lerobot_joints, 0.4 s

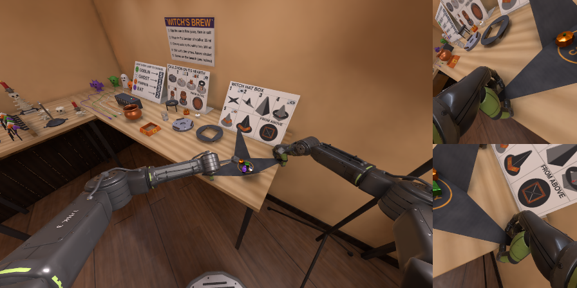R joints 62 51 -75 69 70 -41 11, 612 -356 -4, -1 1 -100, 99 16 -1, 18, tips 16 22 107, 18 64 108, 6 44 66, -10 40 59, -21 40 53. L joints 65 13 -87 83 29 -80 86, 548 4 -4, 0 0 -100, -98 -18 0, 17, tips 16 -22 106, 18 -64 108, 6 -44 65, -10 -41 58, -22 -41 52. Torso joints 450. Base. Head -3 41. Camera 107 -6 577, 75 -4 -66, -5 -100 0
{"right_j1.pos": 62.0, "right_j2.pos": 50.8, "right_j3.pos": -74.7, "right_j4.pos": 68.6, "right_j5.pos": 69.7, "right_j6.pos": -41.0, "right_j7.pos": 11.1, "right_grip.pos": 18, "right_thumb_x.pos": 16.1, "right_thumb_y.pos": 21.5, "right_thumb_z.pos": 107.0, "right_index_x.pos": 17.8, "right_index_y.pos": 64.4, "right_index_z.pos": 107.9, "right_middle_x.pos": 6.1, "right_middle_y.pos": 43.6, "right_middle_z.pos": 65.6, "right_ring_x.pos": -9.5, "right_ring_y.pos": 40.0, "right_ring_z.pos": 59.0, "right_little_x.pos": -21.2, "right_little_y.pos": 39.9, "right_little_z.pos": 53.2, "left_j1.pos": 65.2, "left_j2.pos": 12.6, "left_j3.pos": -86.8, "left_j4.pos": 82.7, "left_j5.pos": 29.1, "left_j6.pos": -80.2, "left_j7.pos": 85.7, "left_grip.pos": 18, "left_thumb_x.pos": 16.4, "left_thumb_y.pos": -21.6, "left_thumb_z.pos": 106.4, "left_index_x.pos": 17.9, "left_index_y.pos": -64.0, "left_index_z.pos": 107.8, "left_middle_x.pos": 6.5, "left_middle_y.pos": -44.1, "left_middle_z.pos": 64.7, "left_ring_x.pos": -9.6, "left_ring_y.pos": -41.3, "left_ring_z.pos": 57.7, "left_little_x.pos": -21.8, "left_little_y.pos": -41.1, "left_little_z.pos": 52.4, "t1.pos": 450.4, "forward.pos": 0.0, "left.pos": 0.0, "turn_left.pos": 0.0, "pan.pos": -2.8, "tilt.pos": 41.3}

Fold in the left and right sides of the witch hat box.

{"right_j1.pos": 65.2, "right_j2.pos": 52.1, "right_j3.pos": -76.1, "right_j4.pos": 76.3, "right_j5.pos": 58.5, "right_j6.pos": -47.0, "right_j7.pos": 20.2, "right_grip.pos": 16, "right_thumb_x.pos": 16.1, "right_thumb_y.pos": 21.5, "right_thumb_z.pos": 106.2, "right_index_x.pos": 18.6, "right_index_y.pos": 59.7, "right_index_z.pos": 106.3, "right_middle_x.pos": 6.1, "right_middle_y.pos": 44.2, "right_middle_z.pos": 66.1, "right_ring_x.pos": -10.5, "right_ring_y.pos": 41.6, "right_ring_z.pos": 58.3, "right_little_x.pos": -21.0, "right_little_y.pos": 40.5, "right_little_z.pos": 53.0, "left_j1.pos": 68.9, "left_j2.pos": 9.0, "left_j3.pos": -86.5, "left_j4.pos": 80.9, "left_j5.pos": 32.1, "left_j6.pos": -87.5, "left_j7.pos": 82.0, "left_grip.pos": 16, "left_thumb_x.pos": 16.4, "left_thumb_y.pos": -21.7, "left_thumb_z.pos": 105.4, "left_index_x.pos": 17.8, "left_index_y.pos": -60.0, "left_index_z.pos": 106.2, "left_middle_x.pos": 6.5, "left_middle_y.pos": -44.1, "left_middle_z.pos": 66.7, "left_ring_x.pos": -9.8, "left_ring_y.pos": -41.5, "left_ring_z.pos": 58.7, "left_little_x.pos": -21.2, "left_little_y.pos": -40.4, "left_little_z.pos": 52.9, "t1.pos": 450.6, "forward.pos": 0.1, "left.pos": 0.1, "turn_left.pos": 0.0, "pan.pos": -2.8, "tilt.pos": 41.3}
